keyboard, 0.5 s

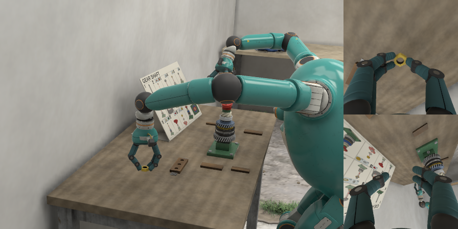R 220 560 2067, -35 80 -48, 70 -11 -70, 50, tips 0 -34 145, 12 33 146, -12 34 147. L -72 698 1497, 0 100 0, -96 0 -29, 21, tips 0 19 144, 12 -19 145, -12 -19 146. Camera 766, 1 32 95, 100 -3 0

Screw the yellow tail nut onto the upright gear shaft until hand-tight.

L> d75 r52 w75 q9 x15
